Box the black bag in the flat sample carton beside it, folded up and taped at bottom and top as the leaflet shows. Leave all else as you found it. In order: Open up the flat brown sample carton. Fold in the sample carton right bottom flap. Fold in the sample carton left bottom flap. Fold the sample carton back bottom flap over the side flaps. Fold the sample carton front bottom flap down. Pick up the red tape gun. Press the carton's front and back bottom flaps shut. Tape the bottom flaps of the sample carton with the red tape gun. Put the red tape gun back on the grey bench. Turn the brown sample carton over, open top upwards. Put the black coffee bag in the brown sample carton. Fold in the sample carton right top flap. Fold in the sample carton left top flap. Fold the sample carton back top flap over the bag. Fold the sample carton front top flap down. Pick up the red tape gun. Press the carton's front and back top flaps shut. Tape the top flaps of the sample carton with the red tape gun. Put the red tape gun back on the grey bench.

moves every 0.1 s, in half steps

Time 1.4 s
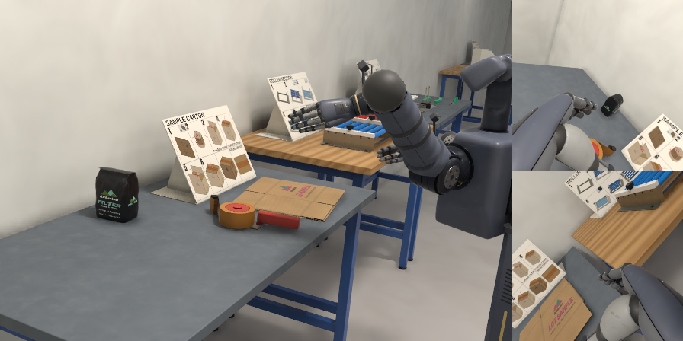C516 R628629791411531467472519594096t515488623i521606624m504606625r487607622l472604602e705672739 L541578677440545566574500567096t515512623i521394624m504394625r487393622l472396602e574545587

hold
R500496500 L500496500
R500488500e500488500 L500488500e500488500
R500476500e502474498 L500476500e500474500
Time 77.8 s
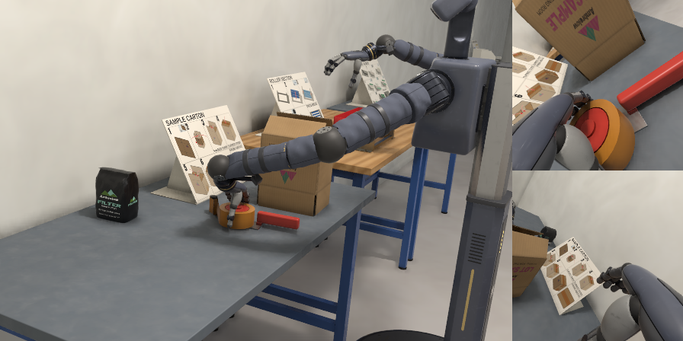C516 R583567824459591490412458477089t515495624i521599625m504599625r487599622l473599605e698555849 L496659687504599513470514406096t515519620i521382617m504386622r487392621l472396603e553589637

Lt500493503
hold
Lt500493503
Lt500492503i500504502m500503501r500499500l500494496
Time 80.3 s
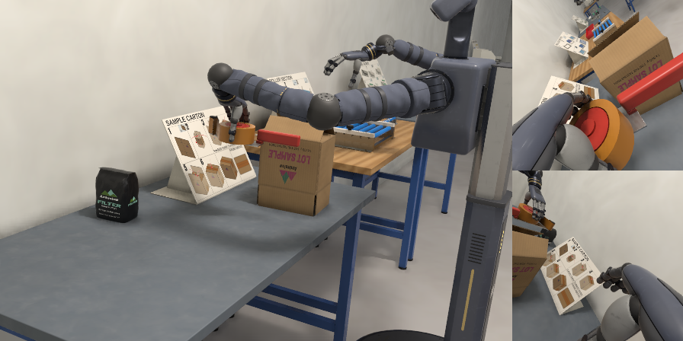C516 R582567824459591489412458477089t515495624i521599625m504599625r487599622l473599605e698555849 L492595701504599513471514405096t514504625i521386618m504387622r487392620l472395601e548567635

R494494475498484502500 L488412560500498500500
R487490452499470504500 L494416565
R485488442499464504500 L496418568500498500500
R483490440498464502500 L499420570502498500500
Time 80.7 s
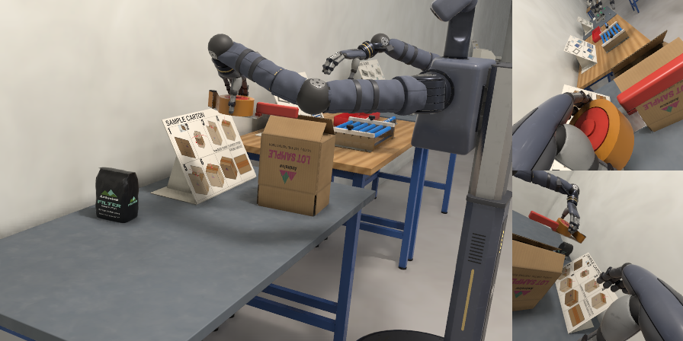C516 R579565813461590480421456458089t515495624i521599625m504599625r487599622l473599605e692556851 L490577716504599513472514405096t514504625i521386618m504387622r487392620l472395601e542560647

R483490440498466502500 L503424571
R485488440497466505500e446502508 L510432574500498502500
R485488440497464505500e442502504 L524458583500496502500t500463500m501517503r501509503
R485488440499464504500e437504501 L538486590500496500500
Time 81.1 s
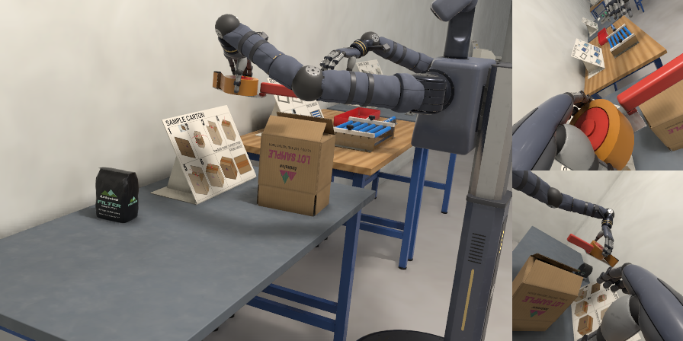C516 R576562800465588468436453439089t515495624i521599625m504599625r487599622l473599605e680556852 L494566733503599513474513404096t514505625i521386618m504388622r487392620l472395601e539553659

R483488440499464504500e432506498 L550498589
R483490440498464502500 L559498583502498500500i499519505r501507502
R484490438498464502500 L568496577502496500500
R484488438499464504500 L577496571502496500500
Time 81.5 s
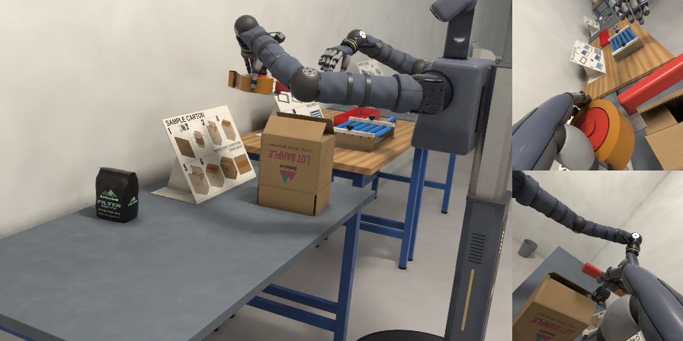C516 R572560786473587459456451424089t515495624i521599625m504599625r487599622l473599605e664558851 L508566752503599513477513404096t514505624i521387618m504388622r487392621l472395601e538554664

R485488440499466504500 L587496561
R483488438499466504500e424502478 L591496552502498500500
R483488438499464504500e420498472 L594496545502496500500
R483490442498466502500e428502471 L588496538
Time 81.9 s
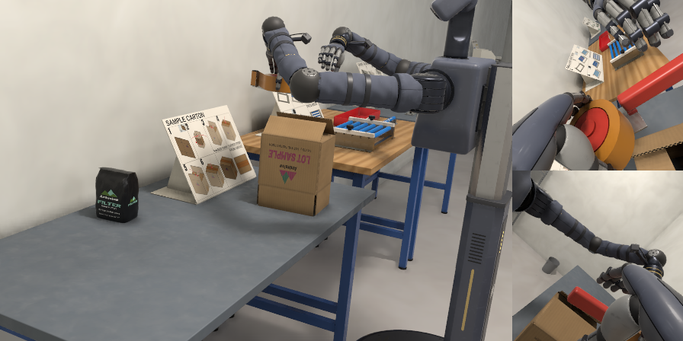C516 R568558772483586452480450416089t515495624i521599625m504599625r487599622l473599605e646559846 L528566763503599513479514403096t514505624i521387618m504388622r487392621l472395601e538555665

R490494463498480502500e457502481 L556498523t501462501m500516502r501506502
hold
L502496500
hold
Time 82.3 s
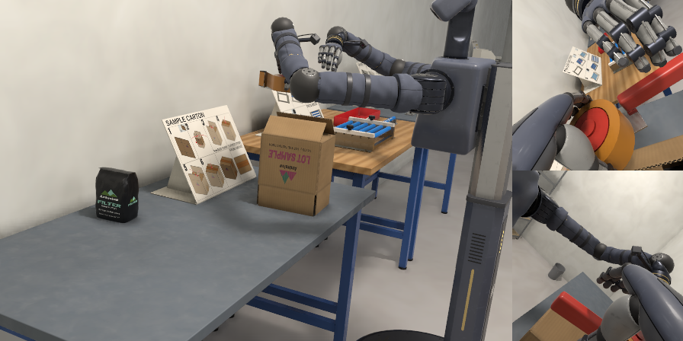C516 R567557769485586451485449415089t515495624i521599625m504599625r487599622l473599605e641559844 L532566765503599514479514403096t514505624i521387618m504388622r487392621l472395601e538555666

Li498519506r501505501
hold
hold
L502496498r502507502
hold
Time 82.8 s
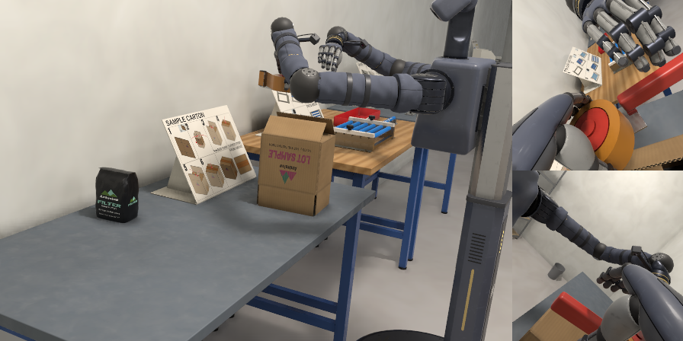C516 R567557769485586451485449415089t515495624i521599625m504599625r487599622l473599605e641559844 L532566765503599514479514403096t514505624i520386619m504388622r487392621l472395601e538555666

hold
hold
R493538479
R487578458
R485594450e485540489
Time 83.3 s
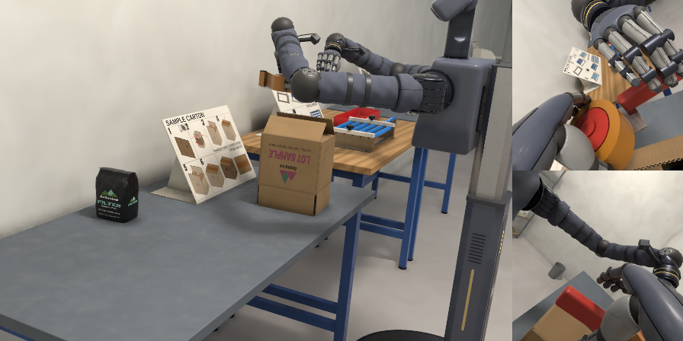C516 R566565765485586451485449415089t515495624i521599625m504599625r487599622l473599605e639563843 L532566765503599514479514403096t515505624i520386619m504388622r487392621l472395601e538555665

R485588452
R490568463
R494544475
R499520488
